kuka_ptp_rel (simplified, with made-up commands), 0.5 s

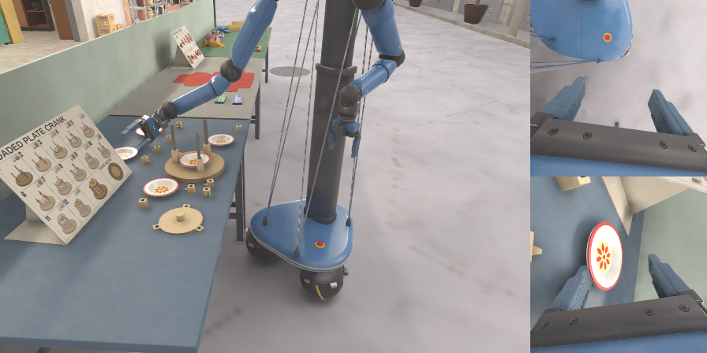R joints 36 22 45 86 -34 -10, 647 -470 53, 93 2 -37, 37 1 93, 84. L joints 1 -54 134 0 -80 -1, 114 216 62, 0 0 -100, 0 100 0, 94. Torso joints 717. Base. Camera 1274 859 681, -64 -58 -50, -68 73 1

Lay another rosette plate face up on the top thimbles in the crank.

R: PTP_REL {A1 -0.05, A2 0.55, A3 -0.65, A4 -0.19, A5 -0.25, A6 -0.04}
R: GRIP(46.5)
L: PTP_REL {A1 0.55, A2 -0.11, A3 0.01, A4 0.01, A5 0.14, A6 -0.55}
